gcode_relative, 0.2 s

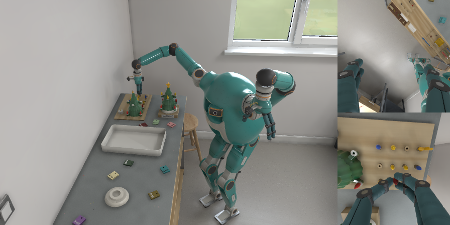R 350 -613 89, -2 -3 -100, -57 -82 4, 1, tips 0 -9 146, 12 9 147, -12 10 147. L 358 513 434, 0 0 -100, 0 -100 0, 126, tips 0 75 145, 12 -74 147, -12 -74 147. Base. Camera 1214 1164 1180, -45 -71 -55, -84 55 -3

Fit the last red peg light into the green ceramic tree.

T1 G91 G1 X21.5 Y10.3 Z-2.2 A0.1 B0.1 C-7.5 S0.4
